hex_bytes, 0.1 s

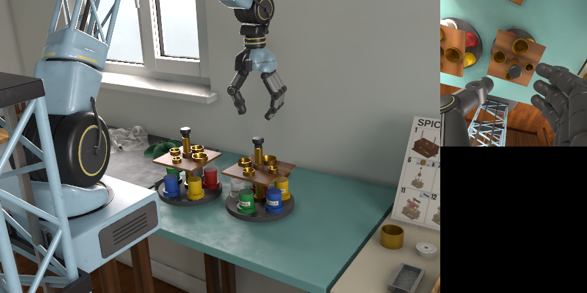R 84 404 1332, 0 100 -1, 93 0 -38, 66, tips 0 -45 175, 30 43 178, 0 44 178, -30 43 178. Camera 713, -2 36 93, 100 5 0

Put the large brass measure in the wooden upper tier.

done
